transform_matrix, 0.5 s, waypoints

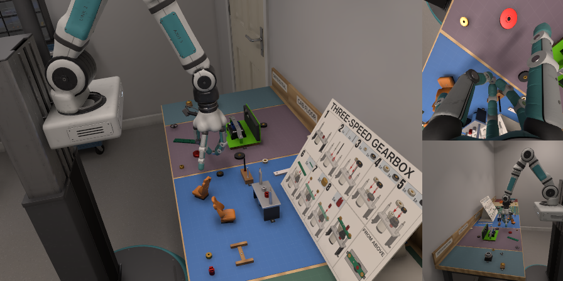R 432 -63 75, 0 -1 -100, 97 -23 0, 12, tips 0 -13 147, 101 -33 139, 8 11 147, -9 12 146, -101 -33 138. Base. Camera 313 -1048 709, 10 85 -52, 98 -18 -11
matrix: 0.227 0.974 0.003 0.432 0.974 -0.227 -0.006 -0.063 -0.006 0.004 -1.000 0.075; gripper: 0.012; thumb: 0.000 -0.013 0.147; index: 0.101 -0.033 0.139; middle: 0.008 0.011 0.147; ring: -0.009 0.012 0.146; little: -0.101 -0.033 0.138
base: 0.000 0.000 0.000

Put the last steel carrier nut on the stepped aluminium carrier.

matrix: 0.028 1.000 0.005 0.530 1.000 -0.028 0.001 0.026 0.001 0.005 -1.000 0.083; gripper: 0.000; thumb: 0.000 -0.008 0.144; index: 0.102 -0.033 0.139; middle: 0.005 0.006 0.144; ring: -0.007 0.009 0.145; little: -0.098 -0.032 0.141
